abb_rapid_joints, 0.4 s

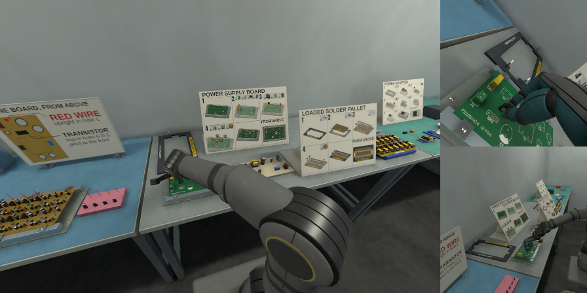R joints -73 -2 -42 112 -31 40 49, 454 182 63, 2 0 -100, 100 1 2, 0, tips 13 33 105, 13 46 106, 6 37 55. Torso joints 341. Base. Camera 24 137 528, 78 -21 -59, -26 -97 0
MoveAbsJ [-72.6,-2.2,-41.5,111.9,-31.1,39.7,49.2], vmax, fine, tool0;
g_MoveTo 0.0;
Set_thumb [12.9,33.3,104.8];
Set_index [13.5,46.4,105.9];
Set_middle [5.6,37.1,55.1];
Set_torso [341.0];
Set_base [0.0,0.0,0.0];

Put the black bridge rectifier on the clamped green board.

MoveAbsJ [-72.7,-0.8,-41.1,112.2,-29.9,39.6,49.5], vmax, fine, tool0;
g_MoveTo 0.3;
Set_thumb [13.8,41.9,101.8];
Set_index [14.8,38.7,102.6];
Set_middle [5.6,37.1,54.9];
Set_base [0.1,0.0,0.0];
